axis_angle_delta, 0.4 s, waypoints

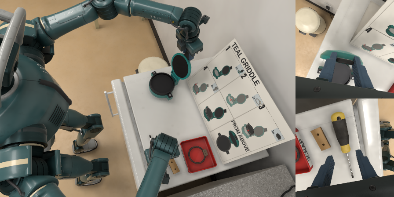R 436 -237 934, 1 -1 -100, -100 -4 0, 44. L 646 129 1050, 21 6 -98, 30 -96 0, 32. Base. Camera 328 -354 1743, 14 41 -90, 97 -23 4

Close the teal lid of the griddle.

right position: -0.1 0.1 4.0; rotation: 0.61 0.29 -0.74 0.5
left position: -4.2 -1.3 0.3; rotation: -0.70 0.24 -0.68 0.8; gripper: 2.9
base: 0.0 0.0 0.0
